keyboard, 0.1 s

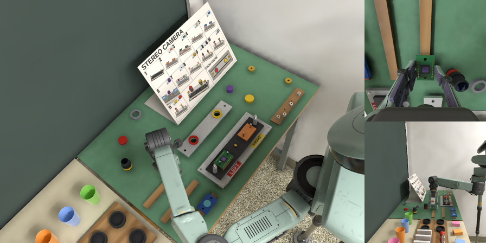R -176 1147 513, 0 100 0, -77 0 64, 43. Base. Camera 2007, -10 84 54, 99 11 0

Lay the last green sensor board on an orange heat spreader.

> d8 r10 w4 x8
